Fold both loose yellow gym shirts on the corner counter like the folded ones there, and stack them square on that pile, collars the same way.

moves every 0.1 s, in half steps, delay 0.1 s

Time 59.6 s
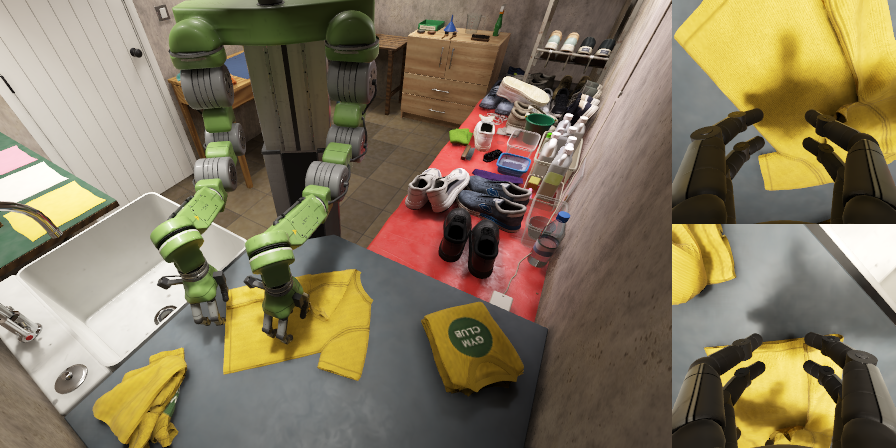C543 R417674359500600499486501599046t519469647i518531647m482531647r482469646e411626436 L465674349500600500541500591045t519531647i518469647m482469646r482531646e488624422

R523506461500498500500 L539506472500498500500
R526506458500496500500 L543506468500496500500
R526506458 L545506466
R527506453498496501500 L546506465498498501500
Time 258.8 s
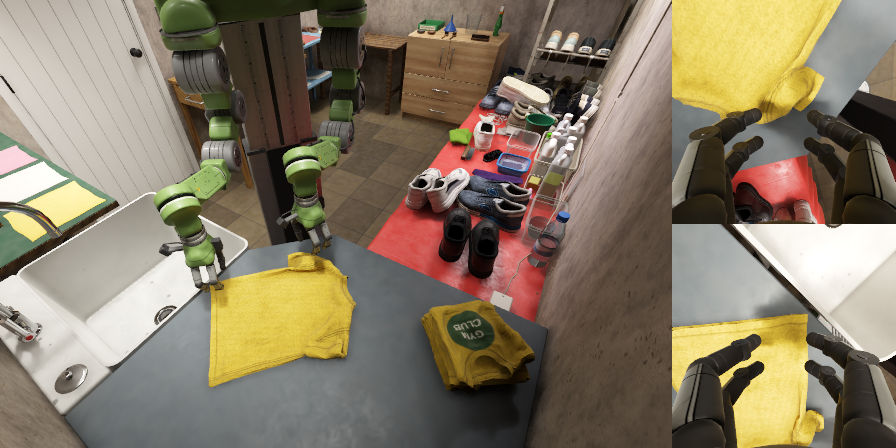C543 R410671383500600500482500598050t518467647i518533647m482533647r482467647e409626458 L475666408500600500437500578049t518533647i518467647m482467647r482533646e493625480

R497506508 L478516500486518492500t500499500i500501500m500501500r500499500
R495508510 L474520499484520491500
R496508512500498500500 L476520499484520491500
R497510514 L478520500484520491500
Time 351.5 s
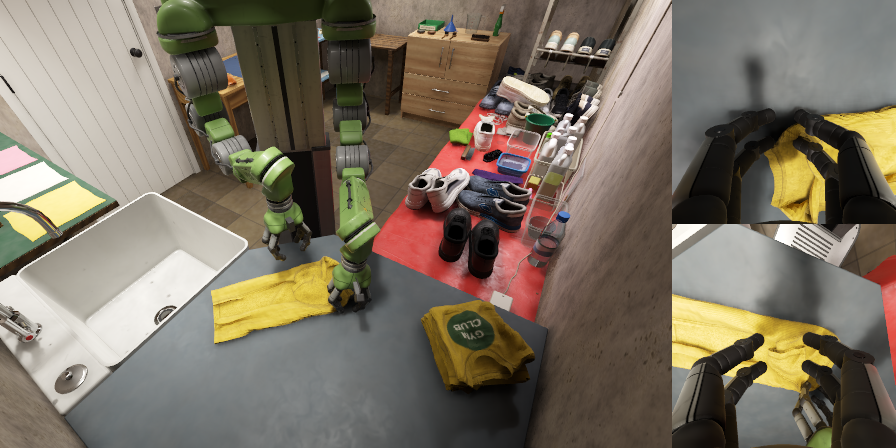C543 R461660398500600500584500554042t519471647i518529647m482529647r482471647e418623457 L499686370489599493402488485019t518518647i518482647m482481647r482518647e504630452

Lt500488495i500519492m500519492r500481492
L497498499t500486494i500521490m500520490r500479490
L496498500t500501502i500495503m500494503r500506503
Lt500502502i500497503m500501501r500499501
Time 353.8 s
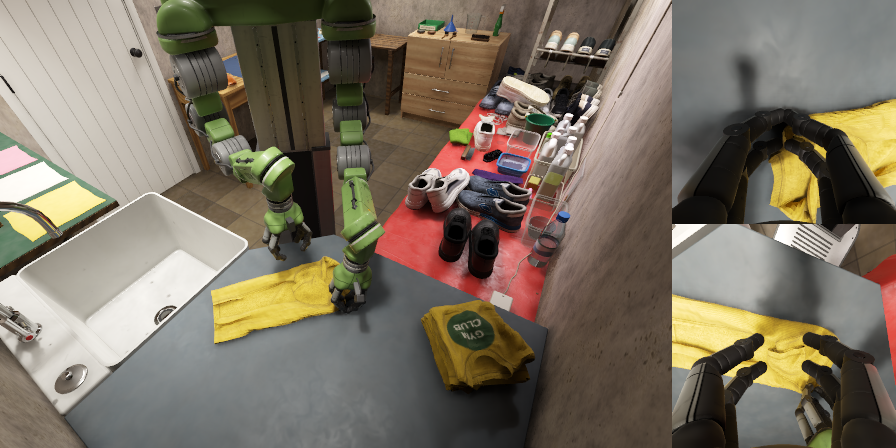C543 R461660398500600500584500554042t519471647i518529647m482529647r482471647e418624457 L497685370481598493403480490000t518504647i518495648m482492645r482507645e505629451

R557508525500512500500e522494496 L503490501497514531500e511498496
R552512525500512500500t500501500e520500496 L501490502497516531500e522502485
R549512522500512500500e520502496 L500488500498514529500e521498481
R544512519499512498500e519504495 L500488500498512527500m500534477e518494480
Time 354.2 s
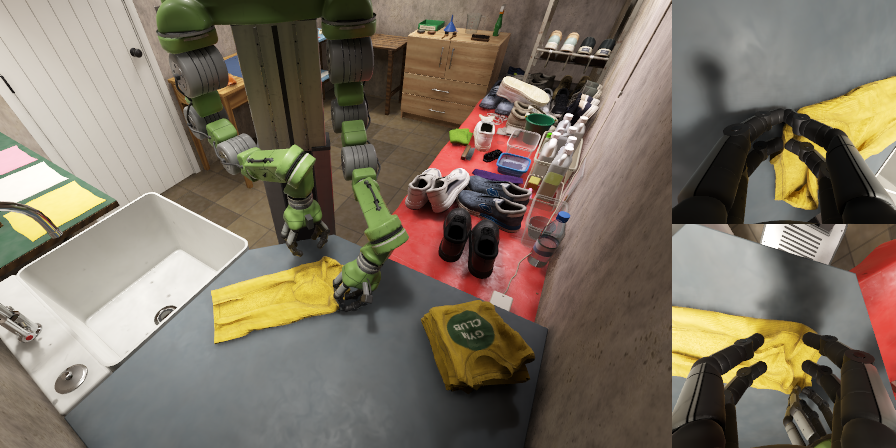C543 R475663403499600500589501545042t519471647i518529647m482529647r482471647e424623456 L497683370457590495410457502000t518504647i518495648m482492645r482508645e510629449

R540514519499510498500e516506496 L500492500498512522500
R534518517499510498500 L499494503499508515500
R531518514499512498500 L499496503499504509500
R524518512499512498500i500499500m500499500r500501500
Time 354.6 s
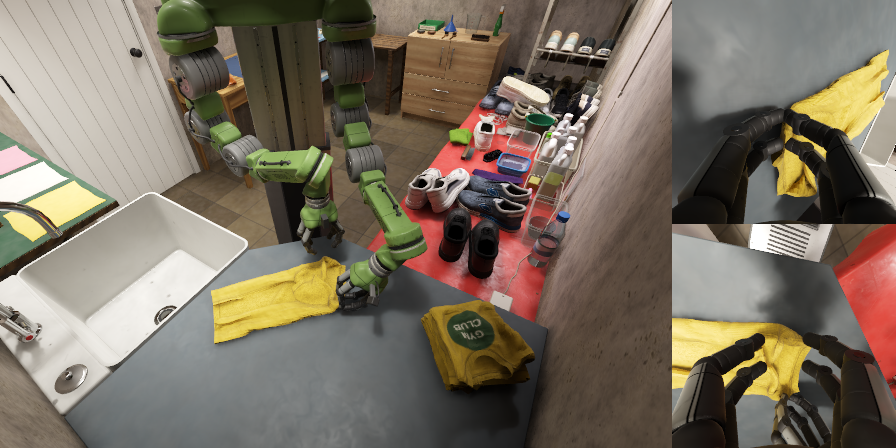C543 R483666407499600500592501539041t519472647i518529647m482529647r482471647e427624456 L497681370445583497417445508000t518504647i518495648m482492645r482508645e513628447

R518520512502512499500
R512520508500508500500 L496498501
R508522505499504503500
R507526506497500503500
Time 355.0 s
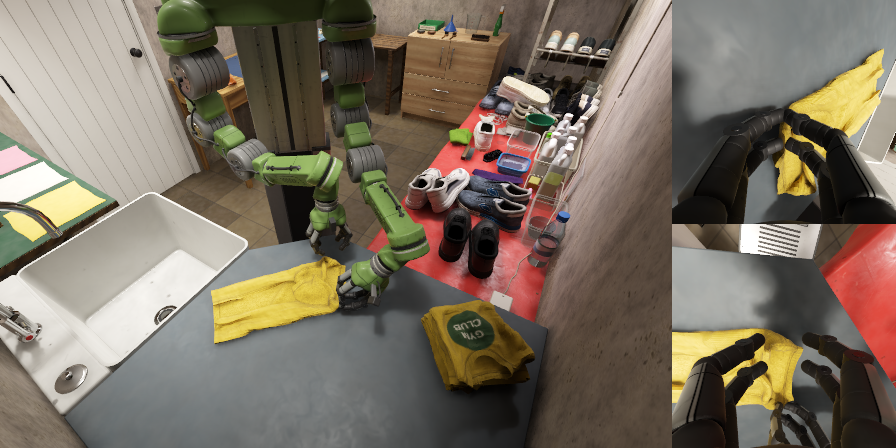C543 R487671409499600500595501531040t519472647i518528647m482528647r482472647e429627455 L497681370443582497418444509000t518504647i518495648m482493645r482508645e513628446

R507530506498500505500
R505534507498500505500
R504538505498500505500
R501540504
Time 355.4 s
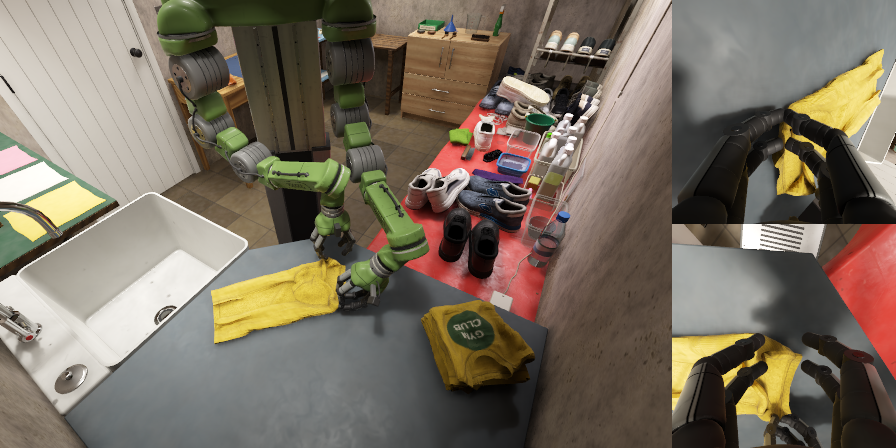C543 R489678410495600499595506531040t519472647i518528647m482528647r482472647e431630455 L497681370443582497418444509000t518504647i518495648m482493645r482508645e513628446

R501540504497500503500
R499534503498500505500
R499516503
hold
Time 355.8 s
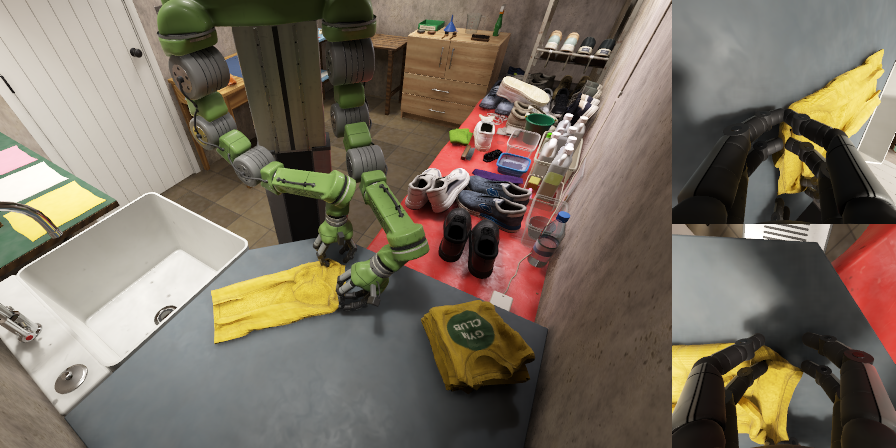C543 R490686410491600497595509530040t519472647i518528647m482528647r482472647e432632455 L497681370443582497418444508000t518504647i518495648m482493645r482508645e513628446

hold
Ri500501500m500501500
hold
R496502501
hold
L496498501
hold
Ri500502500m500502500
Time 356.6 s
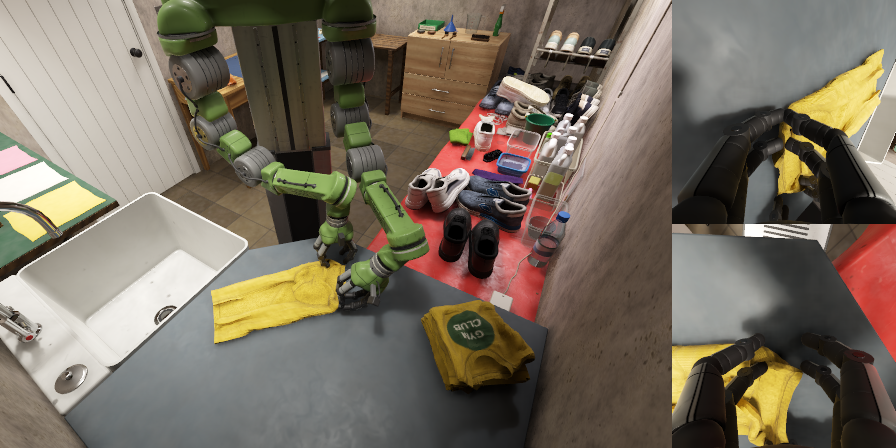C543 R490686410492600497595509530040t519472647i518527646m482527646r482472647e432633455 L497681370443582497418444509000t518504647i518495648m482492645r482508645e513628446

L499498503
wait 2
R494500502t500502499i500499500m500500501r500502499
Rt500506498i500494499m500494499r500507498
R494502500t500511497i500485496m500485496r500515496
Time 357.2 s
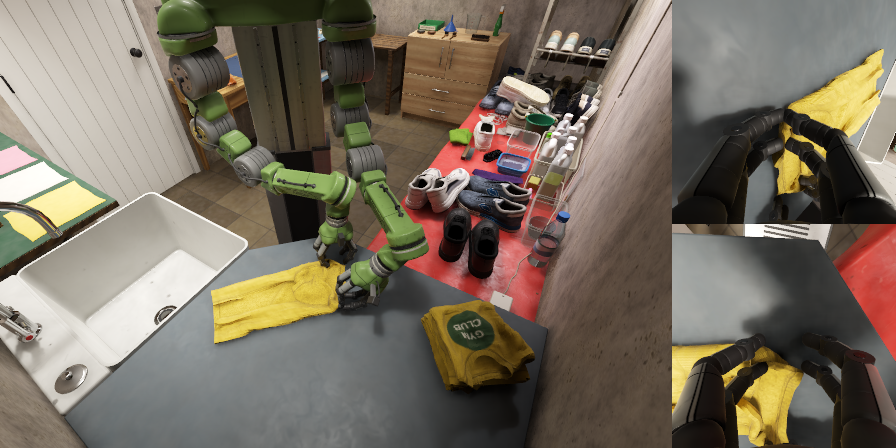C543 R489686410492600497595509530039t519473646i518528646m482528646r482473646e432633455 L497681370443582497418444508000t518504647i518495648m482492645r482508645e513628446

R494502500t500517495i500476492m500475492r500524492
Rt500516495i500477492m500477492r500523492
R496498501t500512496m500484494r500517494
R496498501t500491505i500514507m500512506r500488506
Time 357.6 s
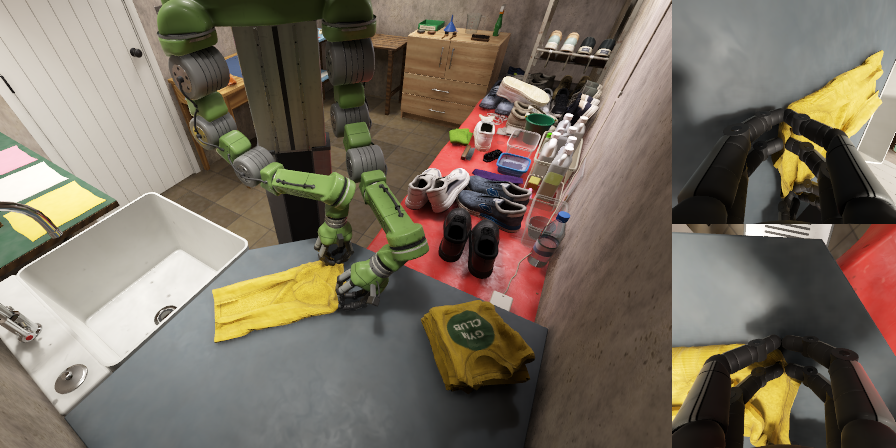C543 R489686409491600497595509530000t519491641i518504639m482508641r482491641e432633456 L497681370443582497418444508000t518504647i518495648m482492645r482508645e513628446

R496498500m500515507r500485507
Rt500492504i500512506m500510505r500489505
R496500501m500502501r500494502
R494500502m500499500r500501500
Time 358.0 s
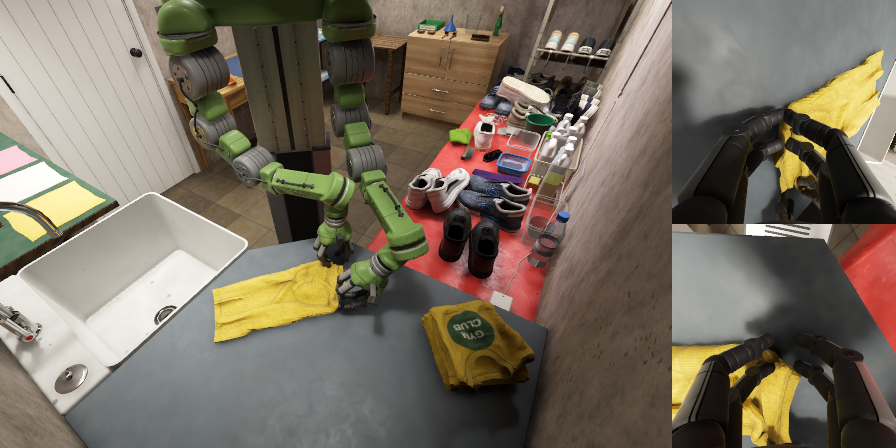C543 R488686409491600497595509530020t519482646i518518647m482519647r482481647e431633456 L497681370443582497418444508000t518504647i518495648m482492645r482508645e513628446

Rt500504499i500494498m500493498r500508498
R494500500t500510496i500485494m500484494r500517494
Rt500518492i500474487m500474487r500526487
R496500501t500498502i500503502m500503502r500497502
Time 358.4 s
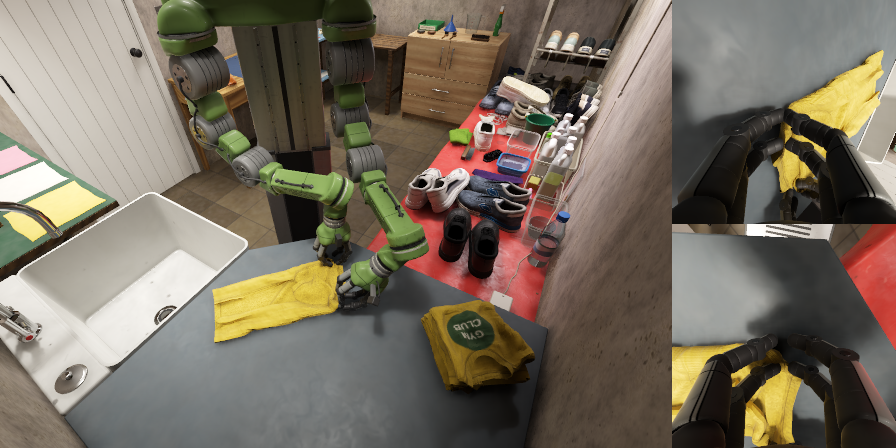C543 R488686409491600497595509530003t519489644i518508643m482509643r482491644e431633456 L497681370443582497418444508000t518504647i518495648m482492645r482508645e513628446

R496500501t500495504i500510505m500506503r500495503
Rt500501501i500499501m500495499r500506499
R496500501t500499501i500503502m500501501r500498501
R496500501t500503501i500499502m500498502r500502502
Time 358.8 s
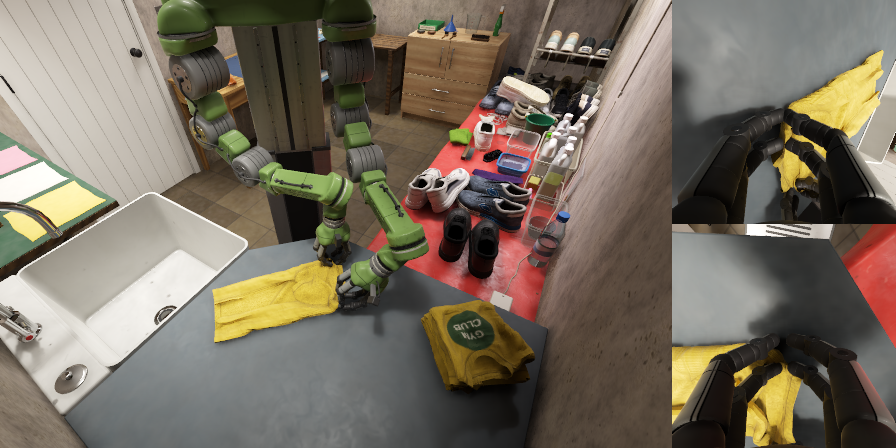C543 R487686409491600497595509530003t519489645i518508645m482510645r482491645e431633456 L497681370443582497418444509000t518504647i518495648m482493645r482508645e513628446

Rt500502501i500499502m500499502
Rt500505500m500496500r500503501
Rt500505500i500495500m500494499r500505500
Rt500505500i500495500m500494499r500505500
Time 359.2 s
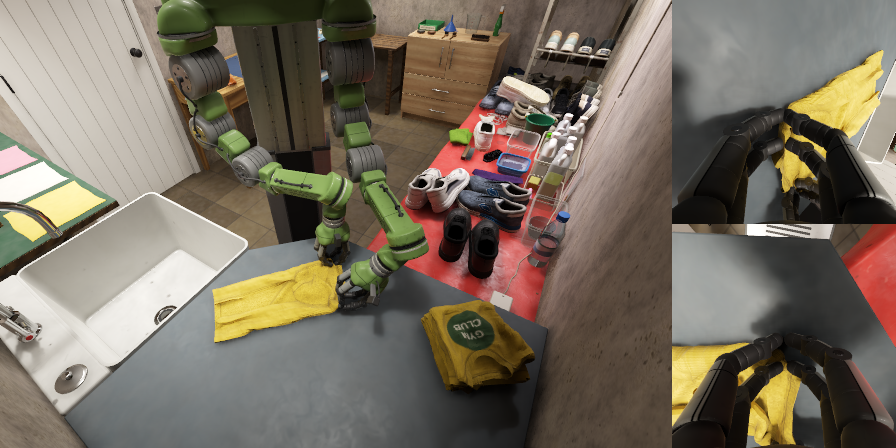C543 R487686409491600497595509530000t519492646i518508647m482510647r482492647e431633456 L497681370443582497418444509000t518504647i518495648m482493645r482508645e513628446

Rt500505500i500495500m500494500r500501500
Rt500506499i500493499m500493499r500501499
Rt500506499m500491499
Rt500506497i500491496m500490496r500508497
R496502501t500515492i500478488m500479488r500522490
Rt500524486i500466478m500467478r500535480
Rt500529481i500459470m500459470r500541472
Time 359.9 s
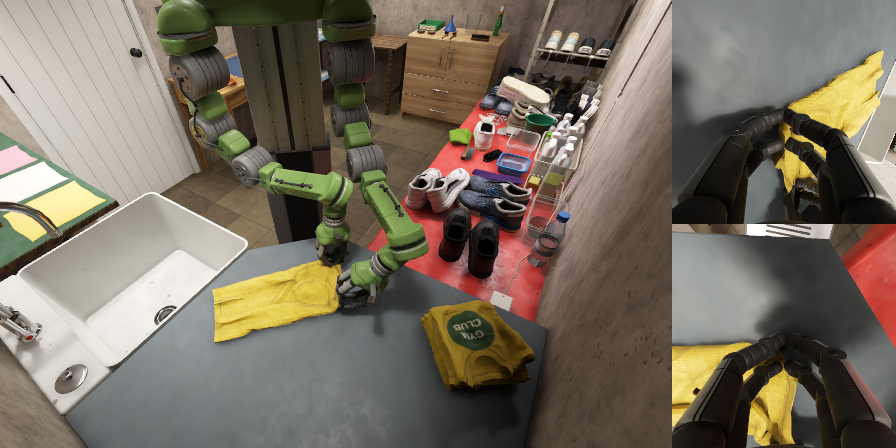C543 R487686409491600497595509530000t519496647i518506648m482507648r482491647e431633456 L497681370443582497418444508000t518504647i518495648m482493645r482508645e513628446

Ri500459470r500541472
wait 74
R497492503 L498490501
R496482501 L496480501
R496476500 L494476500
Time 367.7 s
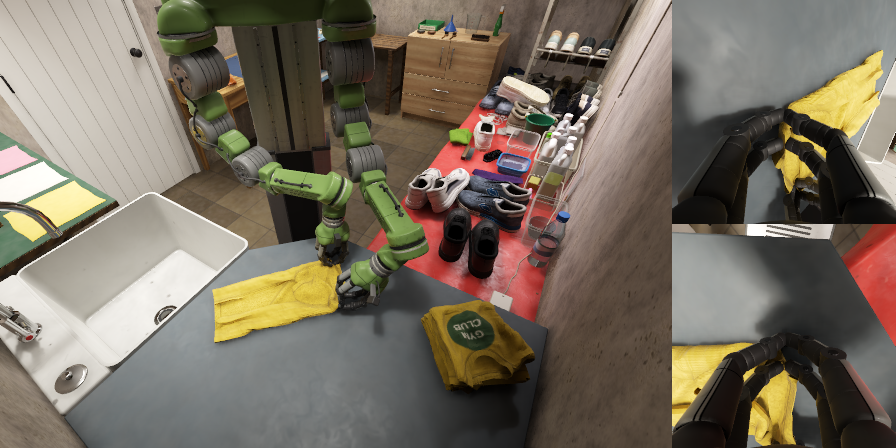C543 R487685409491600497595509530000t519497647i518506648m482508648r482492647e430632456 L497680370443582497418444509000t518504647i518495648m482493645r482508645e513627446

R494472500 L492474501501500497500
R489468500 L491470499
R487466499 L487470499
R481464496 L481468496499500498500
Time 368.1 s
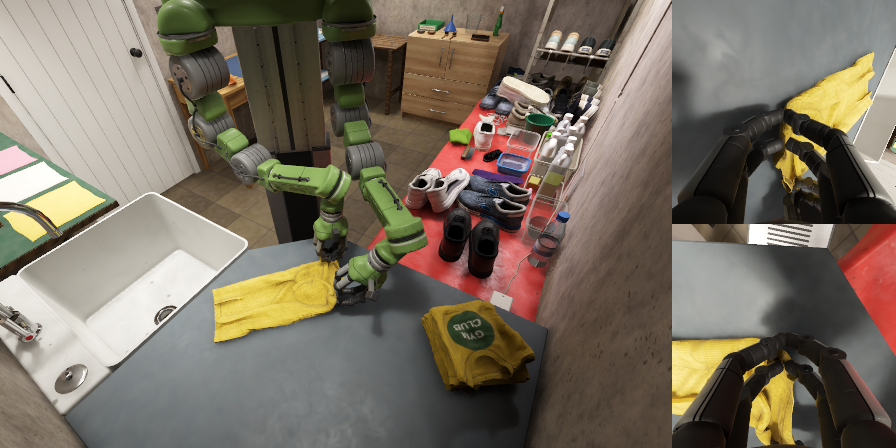C543 R485679408491600497595509530000t519497647i518506648m482508648r482492647e430630456 L495674369444583497417445508000t518504647i518495648m482493645r482508645e512624446

R479462495499500498500 L477466496
R474464493 L473468496499500498500
R469462493502500499500 L469468493499500496500
R462462491 L464468490499500496500
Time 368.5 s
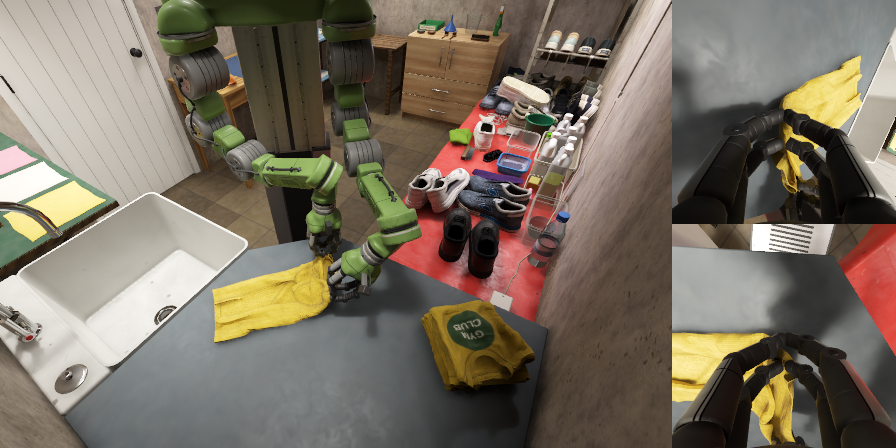C543 R481671407493600497595508530000t519497647i518506648m482508648r482492647e427626456 L490668368446584497416446508000t518504647i518495648m482493645r482508645e510622445

R457464489 L458468491499500496500
R453466488500500500500 L453468488499500496500
R448466488 L447470486498500494500
R443468486501502497500 L443472486498500494500
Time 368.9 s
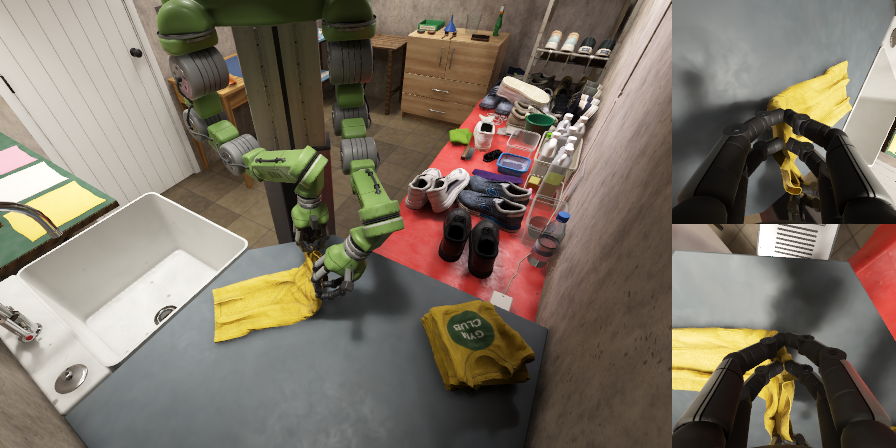C543 R473664405493600498595507531000t519497647i518506648m482508648r482492647e423623457 L483662365448585496415448509000t518504647i518495648m482492645r482508645e508619444

R440472483 L438476485498498494500
R435476482 L435480482498498494500
R433480481500500500500e478496504 L433484483498500494500e485492489
R430484480 L431488482498500494500
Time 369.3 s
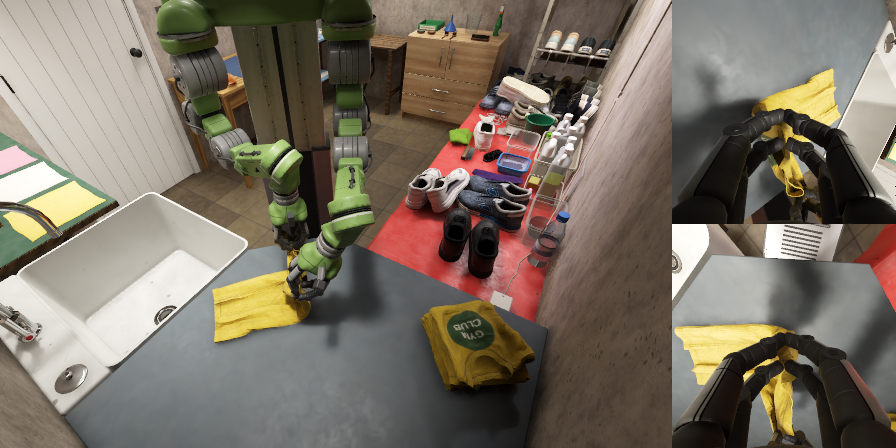C543 R458657400495600498595505530000t519497647i518506648m482508648r482492647e416619460 L468656361452588495412453509000t518504647i518495648m482492645r482508645e501616440

R430488480500500500500 L430490480497500493500
R430492480502500499500 L430494480497498493500e465496475
R429498483502500499500 L431500482495498493500
R431502482499500498500 L431504482495500493500
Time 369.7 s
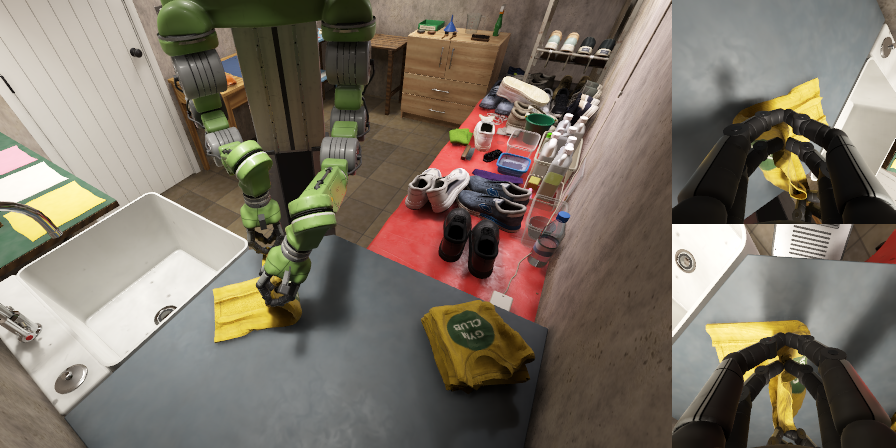C543 R443655395497600499595503530000t519497647i518506648m482508648r482492647e412618461 L453655356457590493410458509000t518504647i518495648m482492645r482508645e493614434

R433508481 L433508483498500494500
R437512482500502500500 L436512484498498494500
R440516485 L440516485496498495500
R443518486500500500500 L445520485496500495500
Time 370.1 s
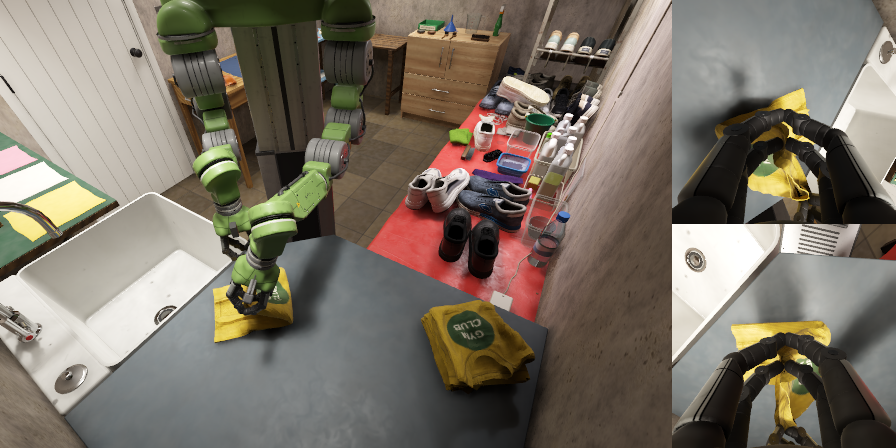C543 R430657391498600499596502529000t519497647i518506648m482508648r482492647e409620461 L440657352461592492408462509000t518504647i518495648m482492645r482508645e487612430

R452518487 L453520488496500495500
R471512492500500500500 L472512494
hold
hold
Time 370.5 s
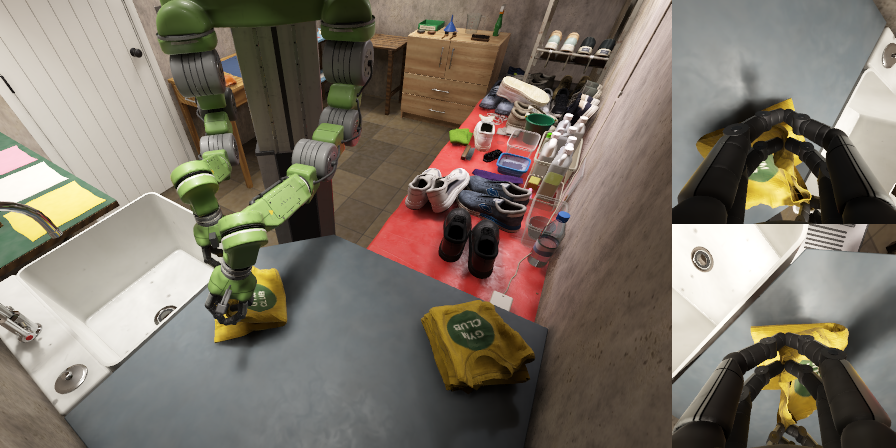C543 R419661388499600500596501529000t519497647i518506648m482508648r482492647e408622461 L430661349464593490407465510000t518504647i518495648m482492645r482508645e481610427

L504498505
hold
hold
L503498501
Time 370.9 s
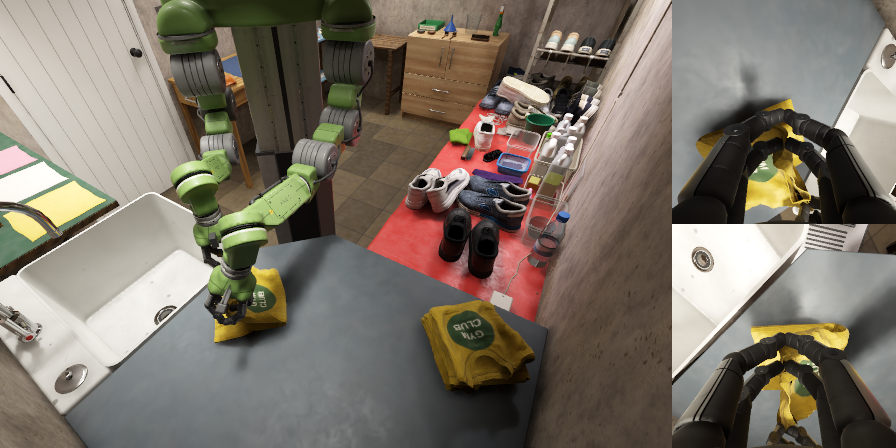C543 R420661388499600500596501529000t519497647i518506648m482508648r482492647e408622461 L430661349464593490407465510000t518504647i518495648m482492645r482508645e481611427

hold
hold
L503498503
hold
